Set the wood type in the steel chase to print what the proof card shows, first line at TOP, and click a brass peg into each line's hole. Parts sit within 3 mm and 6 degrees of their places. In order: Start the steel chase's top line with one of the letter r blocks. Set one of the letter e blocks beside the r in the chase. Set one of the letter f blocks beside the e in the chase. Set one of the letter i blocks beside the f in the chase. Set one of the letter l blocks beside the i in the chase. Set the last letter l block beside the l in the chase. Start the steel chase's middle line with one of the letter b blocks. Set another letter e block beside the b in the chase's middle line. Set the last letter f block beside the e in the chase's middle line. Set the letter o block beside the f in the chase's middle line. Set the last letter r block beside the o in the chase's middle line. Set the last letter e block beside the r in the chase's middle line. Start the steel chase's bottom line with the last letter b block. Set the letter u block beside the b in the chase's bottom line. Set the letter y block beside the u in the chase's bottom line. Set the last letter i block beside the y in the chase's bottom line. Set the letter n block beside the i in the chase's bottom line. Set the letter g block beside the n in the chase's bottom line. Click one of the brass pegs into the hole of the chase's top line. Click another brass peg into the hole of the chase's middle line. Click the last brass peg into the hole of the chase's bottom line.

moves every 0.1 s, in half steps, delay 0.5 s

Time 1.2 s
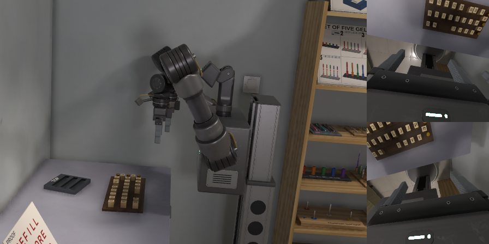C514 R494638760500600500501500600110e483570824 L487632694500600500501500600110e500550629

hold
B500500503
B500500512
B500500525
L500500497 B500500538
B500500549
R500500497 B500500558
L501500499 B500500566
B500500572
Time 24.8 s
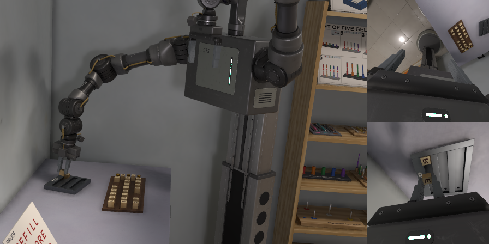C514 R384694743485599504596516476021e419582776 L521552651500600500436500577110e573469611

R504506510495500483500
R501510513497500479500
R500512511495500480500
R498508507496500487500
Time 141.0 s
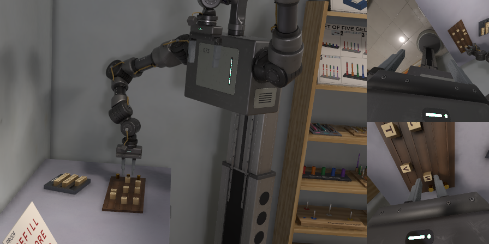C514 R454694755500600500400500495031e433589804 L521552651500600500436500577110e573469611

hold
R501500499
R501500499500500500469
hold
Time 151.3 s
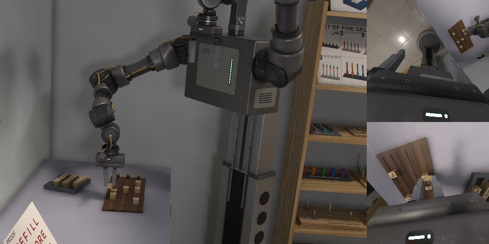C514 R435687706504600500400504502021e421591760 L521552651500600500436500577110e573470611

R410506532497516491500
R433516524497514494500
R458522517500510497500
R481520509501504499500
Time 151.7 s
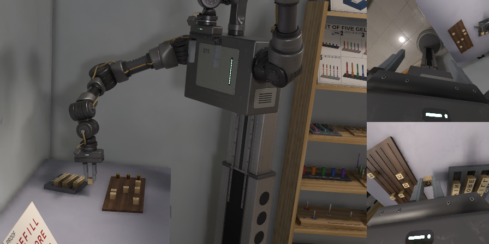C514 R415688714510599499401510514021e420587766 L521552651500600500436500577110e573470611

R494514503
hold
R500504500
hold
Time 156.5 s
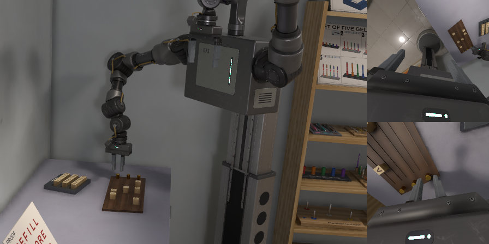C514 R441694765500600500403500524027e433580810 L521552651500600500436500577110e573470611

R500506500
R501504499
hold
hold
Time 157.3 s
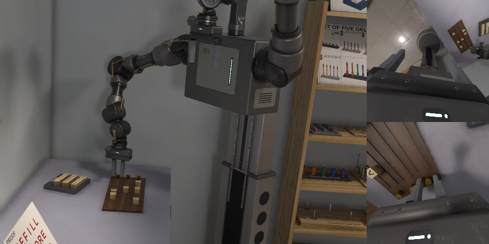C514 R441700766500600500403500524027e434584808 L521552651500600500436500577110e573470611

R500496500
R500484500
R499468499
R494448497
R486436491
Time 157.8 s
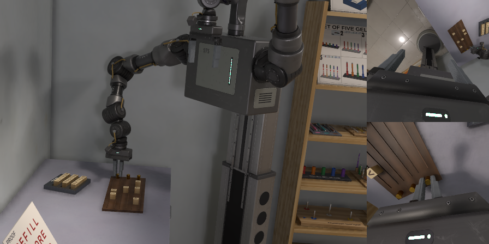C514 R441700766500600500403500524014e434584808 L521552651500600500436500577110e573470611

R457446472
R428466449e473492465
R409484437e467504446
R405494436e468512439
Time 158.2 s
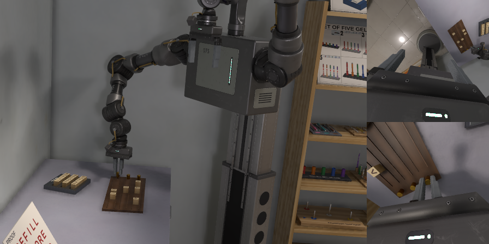C514 R441696766500600500403500524014e433580810 L521552651500600500436500577110e573470611

R406500437e470514435
R406500437e471514431
R406498437e473512427
R408498436e473512418
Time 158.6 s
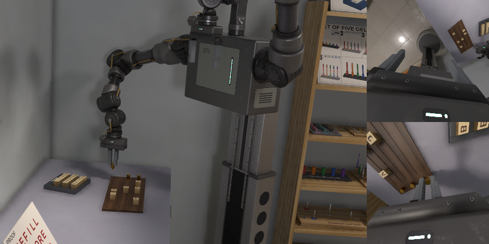C514 R431686758500600500403500524014e429577805 L521552652500600500436500577110e573470611

R406498434
R409500437
R412502440
R420506446
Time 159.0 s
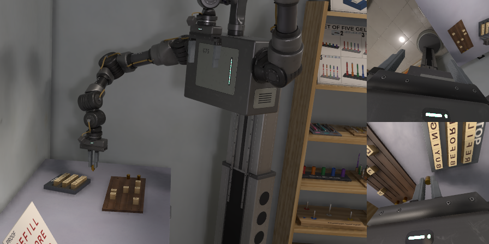C514 R411686745500600500403500524014e423580791 L521552651500600500436500577110e573469611

R436516458
R460524474
R482522489
R494514497
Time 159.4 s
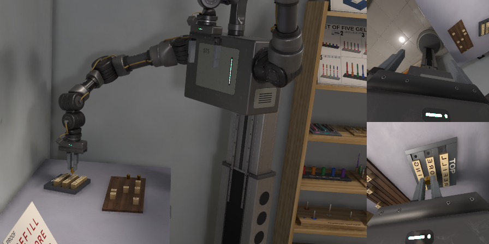C514 R391686732501600500403500524014e419583772 L520552651500600500436500577110e573470611

hold
R501504501
hold
hold
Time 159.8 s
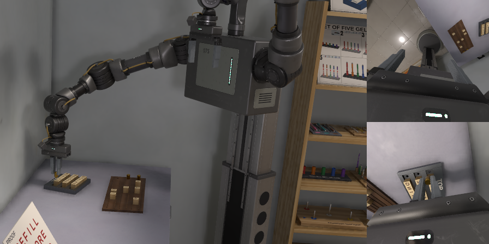C514 R380690724500600500403500524014e419587756 L521552651500600500436500577110e573470611

hold
hold
hold
R500516503
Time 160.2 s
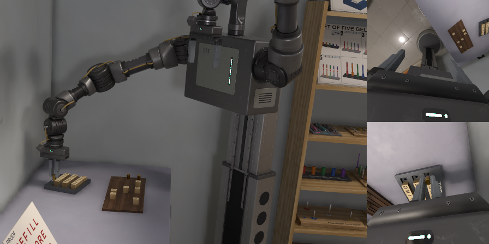C514 R380691725500600500403500524014e419587756 L521552652500600500436500577110e573470611

R501532504
R503534506
R500524506
R498516504
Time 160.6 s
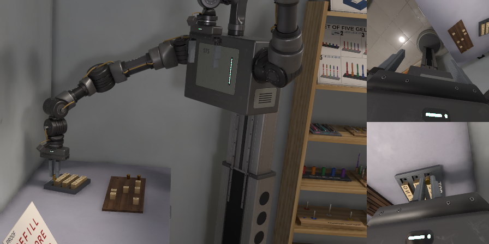C514 R380691724500600500403500524014e419587756 L521552651500600500436500577110e573470611

R500510503
R503506500
R503504500
R501504499
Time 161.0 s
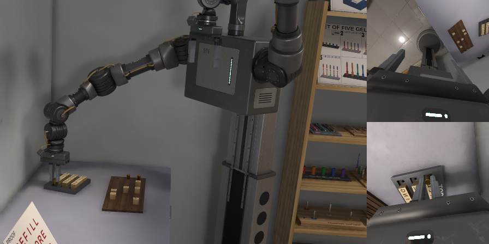C514 R380697725500600500403500524014e421591753 L521552651500600500436500577110e573470611

R500504500
R500510500
R501514499
R501514499
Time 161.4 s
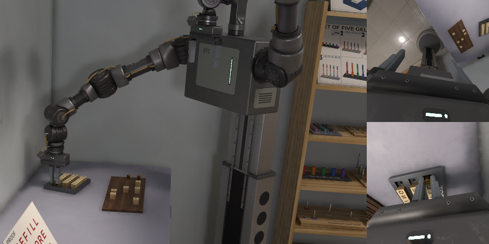C514 R380699726499600500403499524014e422592752 L521552651500600500436500577110e573470611

hold
R500512500499500499500
hold
hold
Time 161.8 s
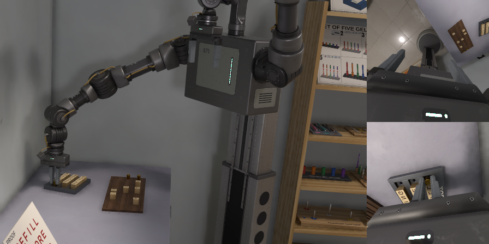C514 R380699726500600500403499524014e422593750 L521552651500600500436500577110e573470611

R501508499
hold
hold
R501508499
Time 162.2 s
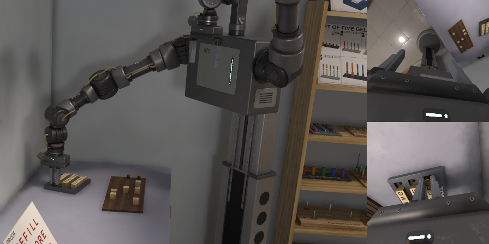C514 R380700726500600500403500524014e423594750 L521552651500600500436500577110e573470611

R501510499
R501512499
R501514499
R501516499
R501514499
R501508499
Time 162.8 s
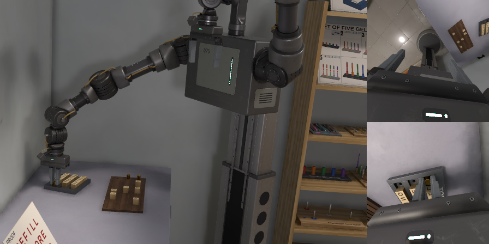C514 R380700726500600500403500524014e423594749 L521552651500600500436500577110e573470611

R501500499
R501498499
R501496499
hold
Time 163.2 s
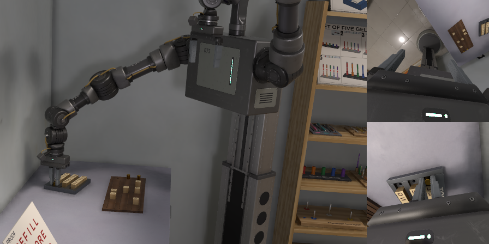C514 R380700726499600500403499524014e423594749 L521552651500600500436500577110e573470611

hold
hold
hold
R501498499
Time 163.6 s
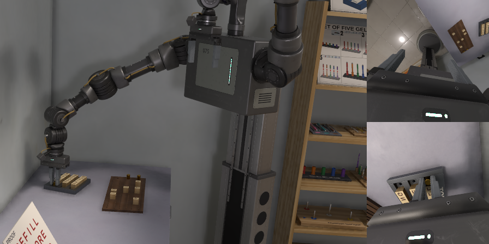C514 R380700726500600500403500524014e423594751 L520552652500600500436500577110e573470611

R501500499500500500515
R501500499500500500512
hold
hold
R499498501
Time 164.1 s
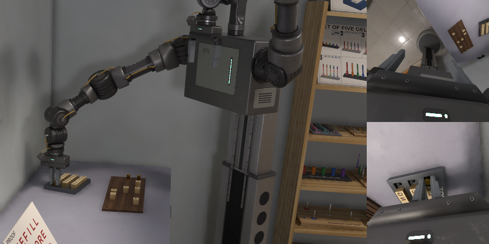C514 R380700726500600500403500524014e423594750 L520552651500600500436500577110e573470611

R499486501
R501470501
R517454509
R535446520
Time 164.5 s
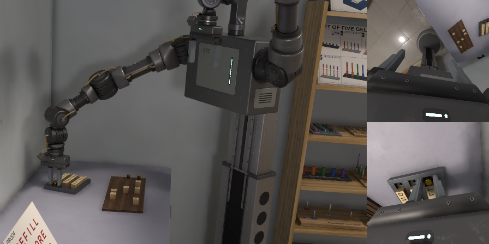C514 R380700725500600500403500524026e423594750 L521552651500600500436500577110e573470611

R558458533e491462602
R579478544
R592494551
R594498552
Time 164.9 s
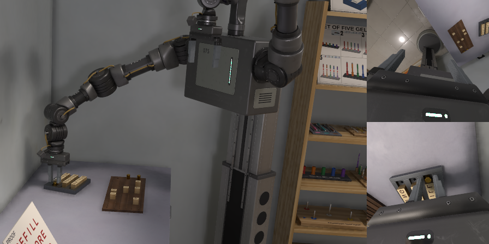C514 R381695726500600500403500524026e420590757 L521552651500600500436500577110e573470611

R593500550
R590502550
R592502551
R593500550
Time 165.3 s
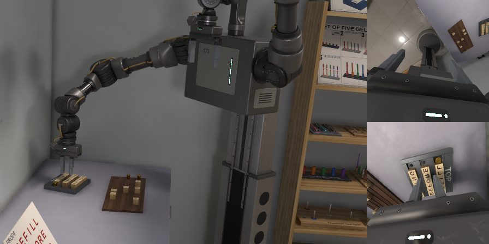C514 R396689734499600500403499524026e420584778 L521552652500600500436500577110e573470611

R593500550e519486553
R590500550
R590500550
R592502551
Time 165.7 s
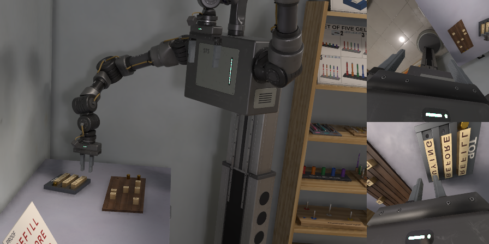C514 R414689745499600500403499524026e425583793 L521552651500600500436500577110e573470611

R589504549
R587508547
R567516536
R542522524
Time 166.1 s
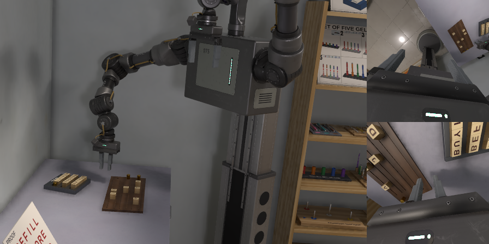C514 R434689755499600500403499524026e429581804 L521552651500600500436500577110e573470611

R519520512
R506514503
hold
R501502499
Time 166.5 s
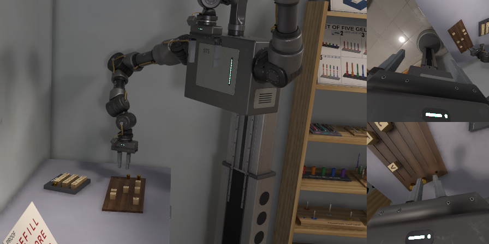C514 R451691765500600500403499524026e434581811 L521552652500600500436500577110e573470611

hold
hold
R500500500
hold
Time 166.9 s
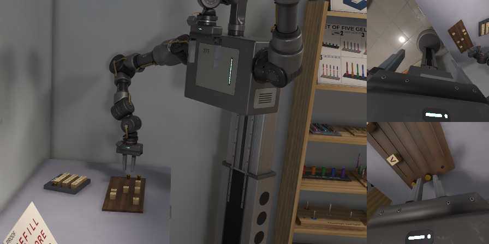C514 R453694766500600500403500524026e435582812 L521552651500600500436500577110e573470611

hold
R500516500
R500528500
R500528500
R499520499
R500514500
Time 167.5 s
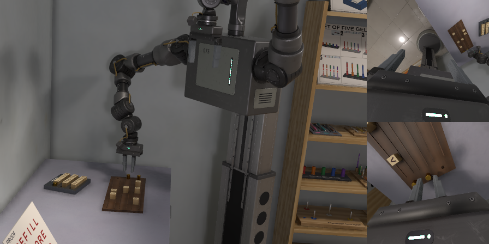C514 R453694766500600500403500524026e435583812 L521552651500600500436500577110e573470611

R500508500
hold
hold
R501500499500500500474
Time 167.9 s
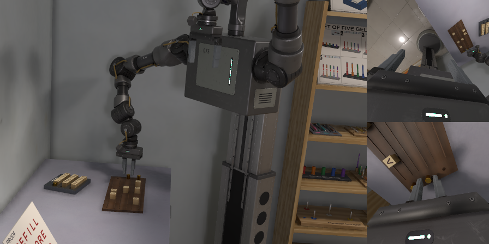C514 R453699766500600500403500524026e436586810 L521552651500600500436500577110e573470611

hold
R500500500
hold
hold
hold
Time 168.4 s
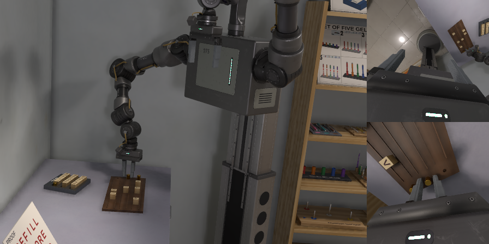C514 R453700766500600500403500524026e436587810 L521552651500600500436500577110e573470611

R500498500
R500486500
R499468499
R496446496
R488434492e488458508
R463446475e481468491
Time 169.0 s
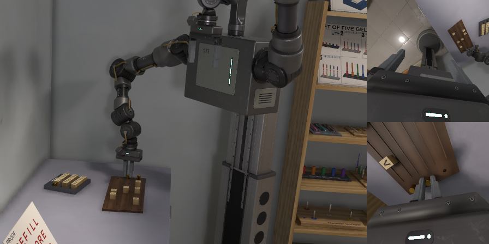C514 R453700766500600500403500524014e436587810 L521552651500600500436500577110e573470611

R437466455
R421486445
R416494442
R417500443
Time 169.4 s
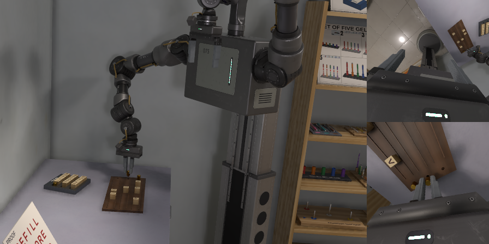C514 R452692765500600500403500524014e435581812 L521552651500600500436500577110e573470611

R419500442
R420498443
R417498443e474504442
R417500443
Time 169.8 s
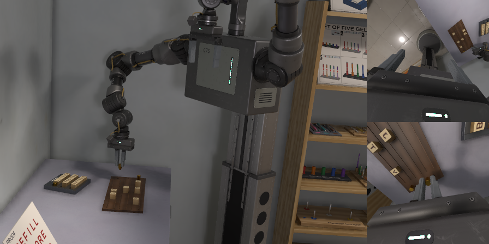C514 R439686757500600500403500524014e430580805 L521552651500600500436500577110e573469611

R417500443
R419498442
R420498443
R420502443
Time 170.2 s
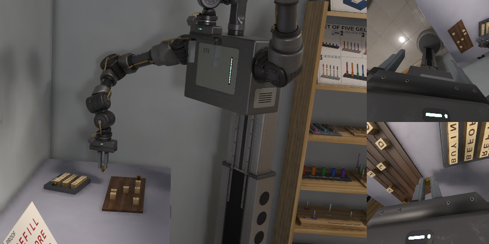C514 R422686745500600500403500524014e425582794 L521552652500600500436500577110e573469611

R423506446
R439516458
R459524473
R481522488
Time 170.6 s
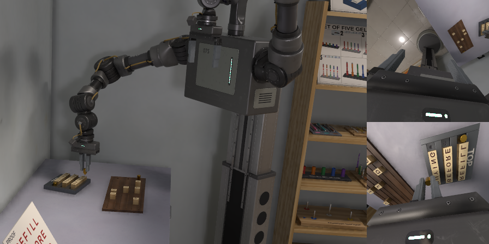C514 R405686733500600500403500524014e420584779 L520552651500600500436500577110e573470611

R494512497
R501506501
R501504501
hold
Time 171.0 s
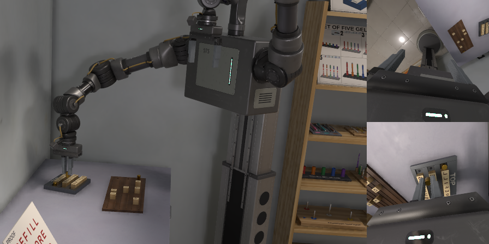C514 R391688723501600500403501524014e419587764 L521552651500600500436500577110e573470611

hold
hold
hold
hold
